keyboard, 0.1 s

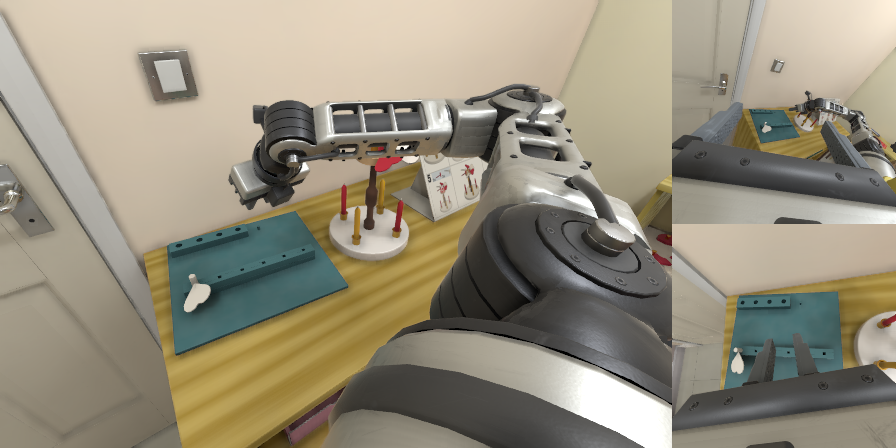R -142 286 462, -42 76 50, 77 0 64, 26. L -346 -14 -64, 9 17 98, 98 -20 -5, 110. Base. Head -58 37. Camera 486, 0 60 80, 100 0 0

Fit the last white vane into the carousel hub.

R> a18 f11 s10 q4
